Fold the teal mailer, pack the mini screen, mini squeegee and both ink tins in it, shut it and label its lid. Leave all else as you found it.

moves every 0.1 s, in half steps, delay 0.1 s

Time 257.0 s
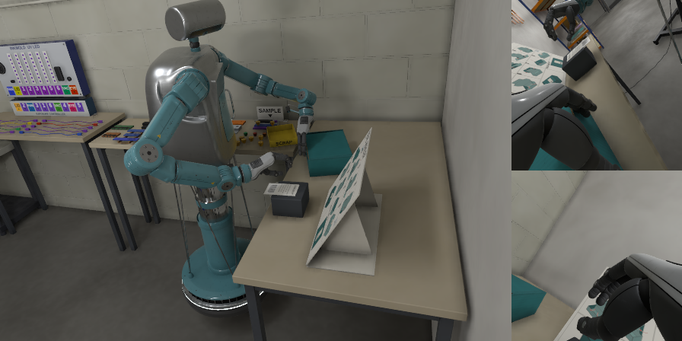C529 R506668556570560539565424499029t515525624i521569626m504569625e403620508 L531689639496600494519507598096t516512623i521394624m504394625e492637716

L491452509e510476519
L489428509502498500500
L517422510502486500500
L554434512502478502500t501500500
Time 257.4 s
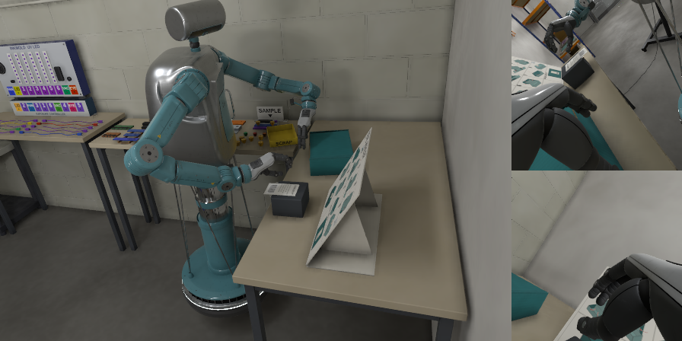C529 R506668556570559539565424499029t515525624i521569626m504569625e403621508 L532681641496600494526507596096t515512623i521394624m504394625e495633718

L576456513504470504500
L584470514506466501500
L586474516506466501500
L586474516506466501500
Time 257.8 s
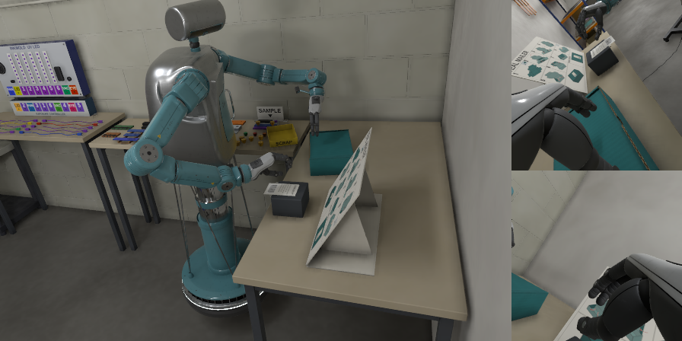C529 R506668556570560539565424499029t515525624i521569626m504569625e403621508 L546670644495600496506504600096t515512623i521394624m504394625e500626716

L588474516506464501500
L568480512504472500500
L533490506
hold
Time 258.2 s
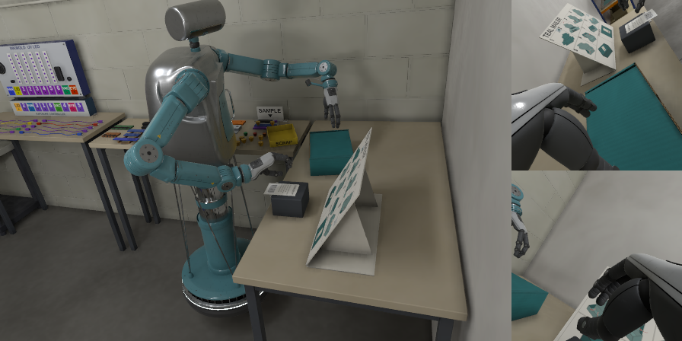C529 R506668556570560539565424499029t515525624i521569626m504569625e403621508 L563664647494600499482500598096t515512623i521394624m504394625e505620709

hold
hold
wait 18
B500500499
B498505491
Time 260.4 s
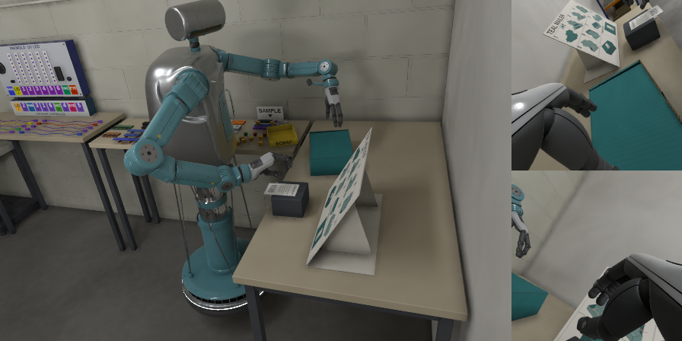C529 R506668556570560539565424499029t515525624i521569626m504569625e403621508 L564664647495600499482500598096t515512623i521394624m504394625e505619709

B496513475
B494521457
B492527446
B491529443
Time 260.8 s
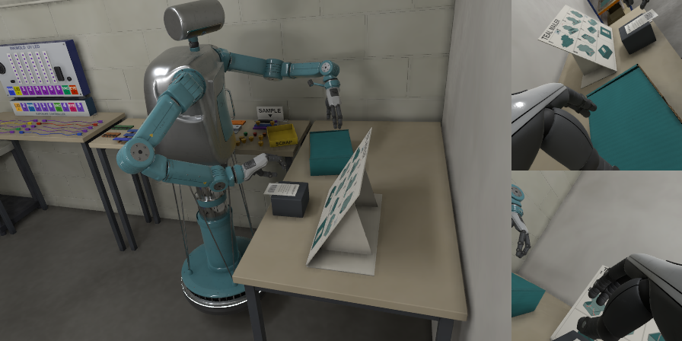C529 R498668555573560534565424495029t515525624i521569626m504569625e393621514 L563664642495600499489500599096t515512623i521394624m504394625e509619708

B491527447
R500500500 B493521458
B497512476
hold
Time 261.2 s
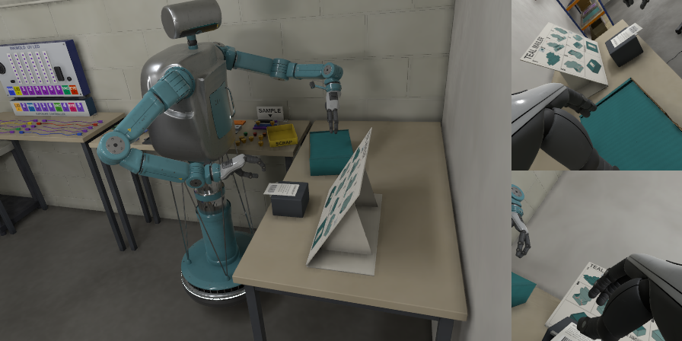C529 R482668556577560522563424485029t515525624i521569626m504569625e372621532 L560664632495600500505500600096t515512623i521394624m504394625e517619705

hold
hold
hold
hold
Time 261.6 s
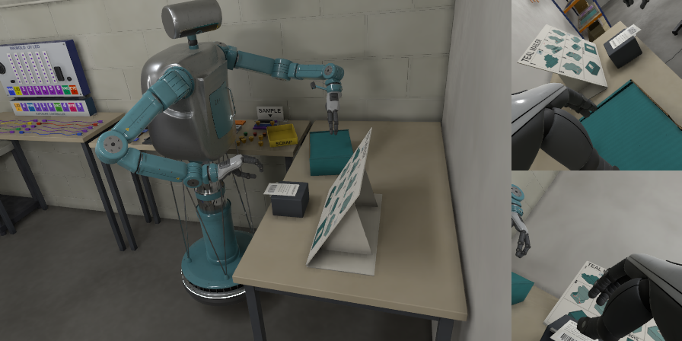C529 R481668555577560521563424484029t515525624i521569626m504569625e370621533 L560664630495600500506500600096t515512623i521394624m504394625e517619704

hold
hold
hold
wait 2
R500504500
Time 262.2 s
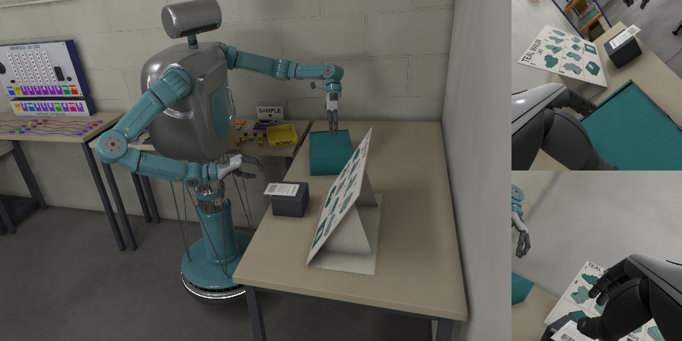C529 R481668555577560521563424484029t515525624i521569626m504569625e370621533 L560664630495600500506500600096t515512623i521394624m504394625e517619704

R498524500
R494546499502502498500
R494556499502504498500
R494554501
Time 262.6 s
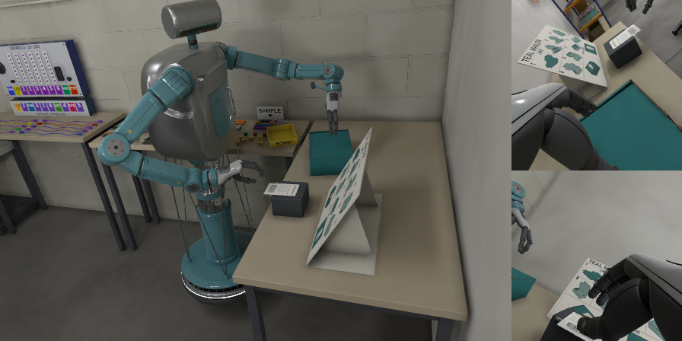C529 R480674555578559521562424483029t515525624i521569626m504569625e372623534 L560664630495600500506500600096t515512623i521394624m504394625e517619704

R496534502500502500500
hold
hold
hold
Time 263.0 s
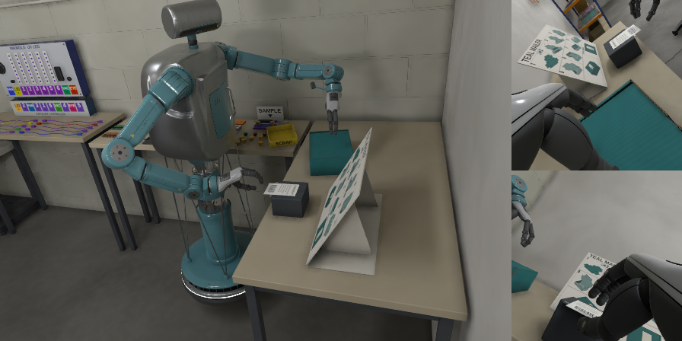C529 R480680555579558520561423481029t515525624i521569626m504569625e373628536 L560664630495600500506500600096t515512623i521394624m504394625e517619704

hold
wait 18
Re516488480
Re532476462
Re541474457
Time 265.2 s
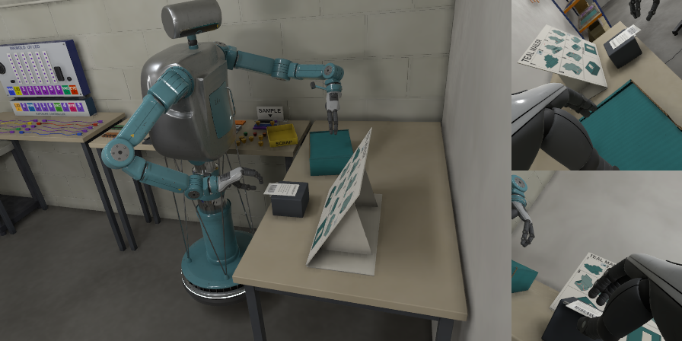C529 R480680556579558520562423482029t515525624i521569626m504569625e374627534 L560664630495600500506500600096t515512623i521394624m504394625e517619704

Re542476461
Re540476465
Re535482474
hold
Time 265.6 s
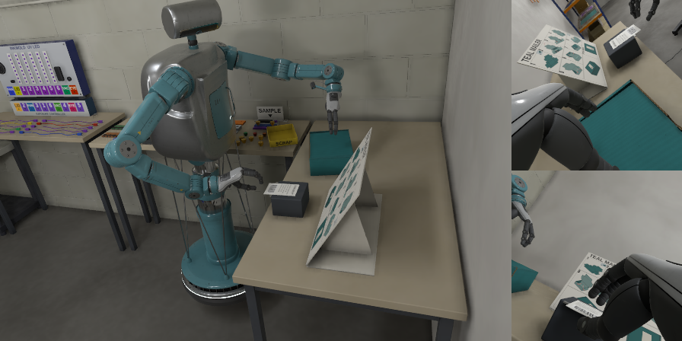C529 R480680555579558520562423482029t515525624i521569626m504569625e382622526 L560664630495600500506500600096t515512623i521394624m504394625e517619704

hold
hold
hold
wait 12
R512506497t500501500i500498500m500499500
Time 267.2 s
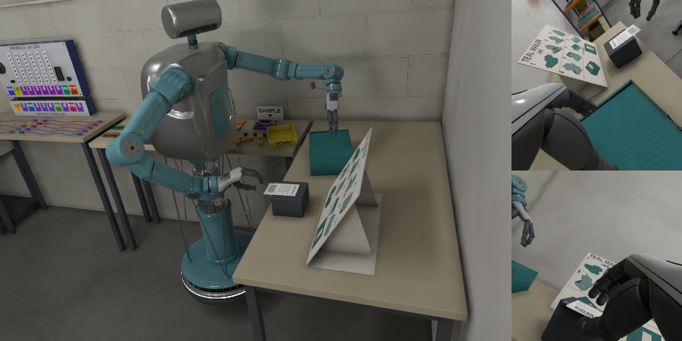C529 R480680555579558520562423482029t515525624i521569626m504569625e385621524 L560664630495600500506500600096t515512623i521394624m504394625e517619704

R525512493500502500500t500505500i500494500m500495500
R533514492
R533512492t500505500i500494500m500495500
R533508490t500504500i500494500m500495500
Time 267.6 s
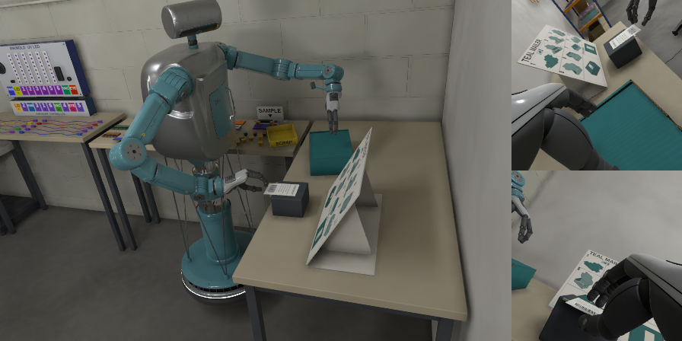C529 R485682554579558519561423481020t515529624i521564626m504565625e385625526 L560664630495600500506500600096t515512623i521394624m504394625e517619704

R531506490t500504500i500494500m500495500
R519504494t500504500i500494500m500495500
Rt500504500i500493500m500495500
Rt500504500i500493500m500495500
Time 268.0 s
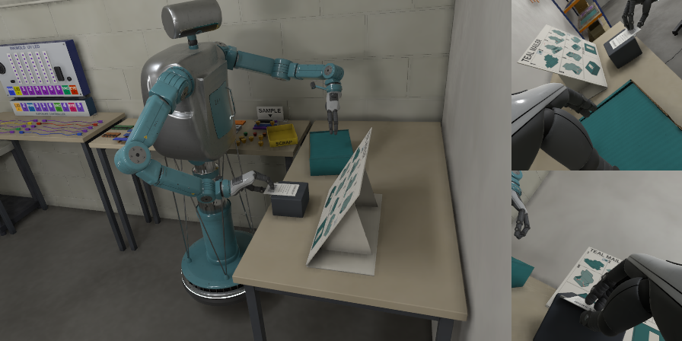C529 R490683553579558519561423481009t515533624i521557626m504559625e387629527 L560664630495600500506500600096t515512623i521394624m504394625e517619704

Rt500505500m500499500
Rt500505500m500500499
Rt500503498i500495498m500497498
Rt501507497i499492497m500494498
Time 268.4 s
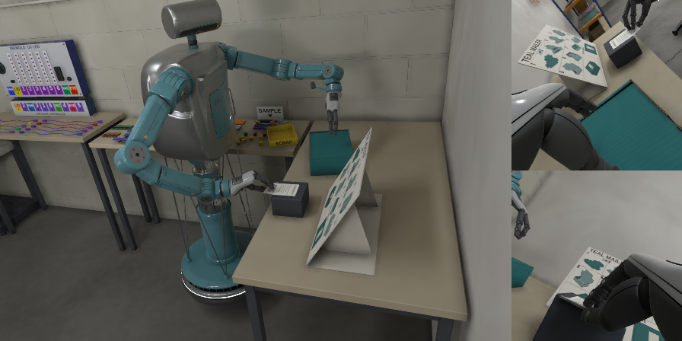C529 R490683553579558519561423481003t515537625i521552626m504558626e387629527 L560664630495600500506500600096t515512623i521394624m504394625e517619704

R500498500t501512496i499489496m500493498
R506482497t501512496
R512464497
R515454494m501498499
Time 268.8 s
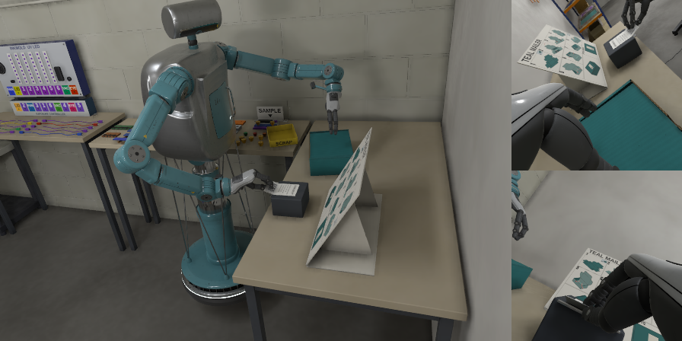C529 R491681552579558519561423481000t516539624i522550625m504553624e387628527 L560664630495600500506500600096t515512623i521394624m504394625e517619704

R515452494t500511496i498490496m501498499
R514450496e510462479
R510450497e513456476
R504450498t501506498i500493497e513450476
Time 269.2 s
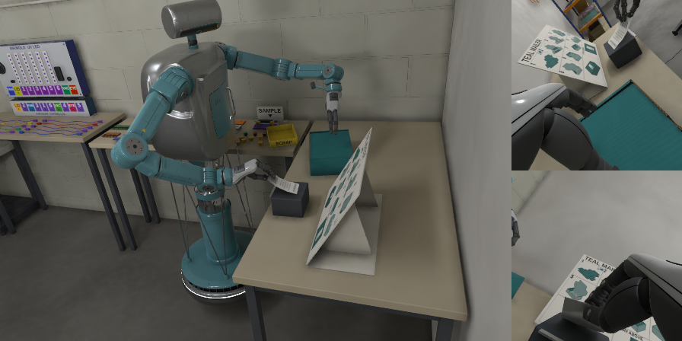C529 R494670551579559519562424481000t515540623i520549625m505552624e388621523 L560664630495600500506500600096t515512623i521394624m504394625e517619704

R498450500e517444476
R492450503e529430472
R489456505e547422470
R493474505e538446481
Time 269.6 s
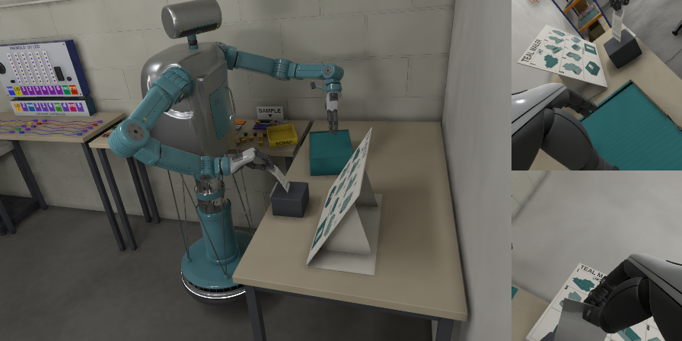C529 R493660551579559519562424481000t515539623i522549625m505552624e393608517 L560664630495600500506500600096t515512623i521394624m504394625e517620704

R498490502t502509497i499493497m500497499
Rt502508498i499494498
Rt502507498
hold
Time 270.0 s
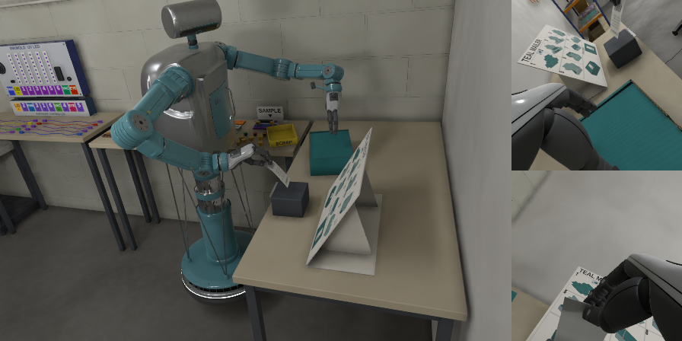C529 R493657552579559519562423481000t515539624i522549625m505552624e398601514 L560664630495600500506500600096t515512623i521394624m504394625e517619704

hold
hold
hold
hold
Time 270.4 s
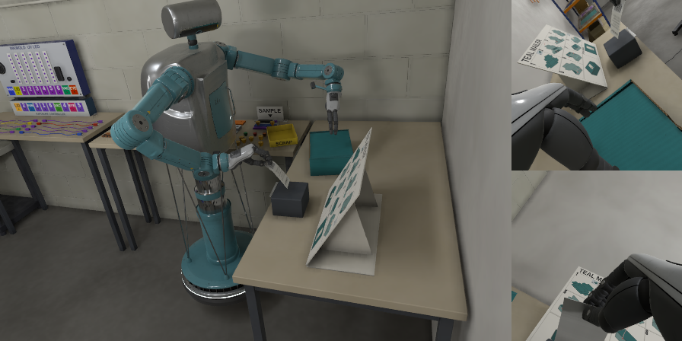C529 R493657552579558519561423481000t515539624i522549625m505552624e398601515 L560664630495600500506500600096t515512623i521394624m504394625e517619704

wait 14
Rt503507498i499495498m500497498
R502500502 L502502502500498500500t500493501i500506501m500503500
R520494520 L520510520500490500500t500488501i500511501m500508500
R542484545 L541518539500478498500t500485501i500514501m500512500
R551476560 L552524550500472496500t500487500i500512500m500512500
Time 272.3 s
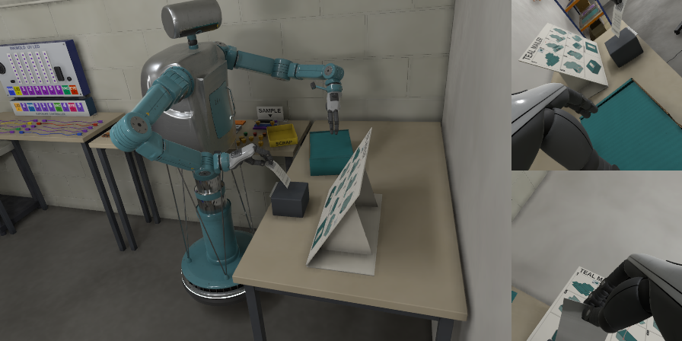C529 R494657553579559519562424481000t516538624i521548625m505551624e395605516 L562665632495600500503500600091t515505624i521401625m504397625e517620705

R554476566t503510497i499494498m500497498 L556526552500470498500t500487500i500511500m500512500
R556478566502498498500t503511496m500496498 L556526552500470498500t500487500i500511500m500512500
R556480566t503512496i499493497 L554524548500472496500t500486500i500512500m500512500
R556484566 L534516532500482498500i500511500m500512500
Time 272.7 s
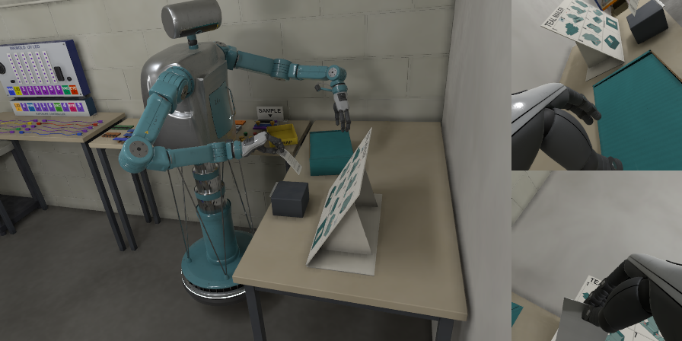C529 R506653566579558519561423480000t516538624i521549625m505551623e393627524 L573670643497600499481500598059t515489624i521417626m504413625e517621710

R556488564500498500500 L512506513t500498500i500505500m500511500
R556492564 Lt500498500i500504500m500505500
R556496564 L500500498t500501500m500499500
R556498564500498498500 Lt500493499i500506499m500501500
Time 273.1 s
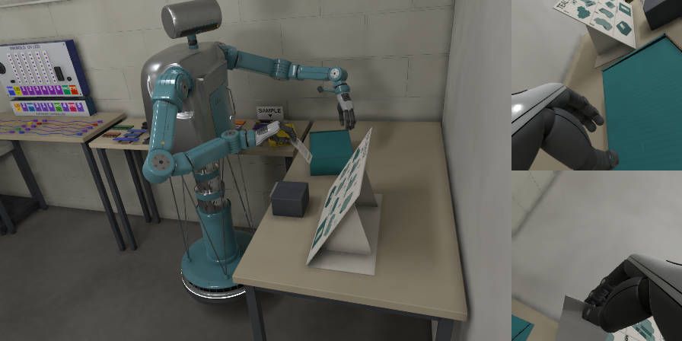C529 R518650580579557520561423481000t516539624i521549625m505551623e407642530 L578672647497600499474501596040t516481624i521426626m504426625e516621711

R556502564 Lt499500500i500501500m500501500
R556506564 Lt500493499i500504499m500504499
R556506564500498500500 Lt500501500i500498500m500502500
R554508564
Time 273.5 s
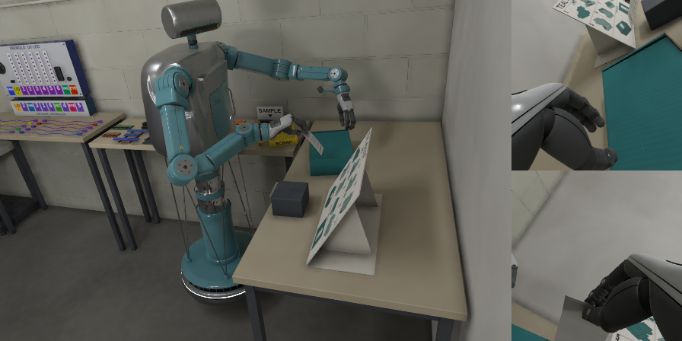C529 R530650594580557521560422481000t516539624i521549625m505551623e423652540 L578672647498600499474501596034t515478624i521430625m504427625e516621710

R554510562e558528562
R554512562
R556512562500498498500
R556512562
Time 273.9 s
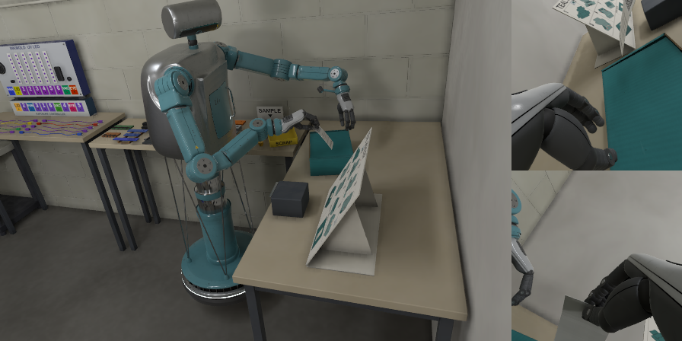C529 R542652608580557521560422482000t516539624i521549625m505551623e436657553 L578672647497600499474501596035t515478624i521428625m504428625e516621710

R556512562
R554512564
R551512560
R533508538500498500500
